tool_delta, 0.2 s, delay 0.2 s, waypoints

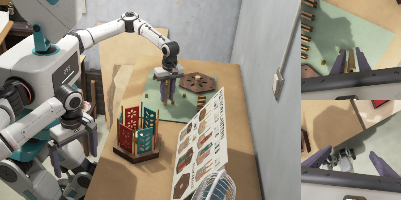R -211 800 795, 0 100 0, -71 0 -70, 128. L 114 893 1330, 0 100 0, -93 0 -37, 33. Base. Camera 948, 2 56 83, 100 -4 0

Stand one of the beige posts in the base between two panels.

R500499500 L500500514499501500500 B500500500
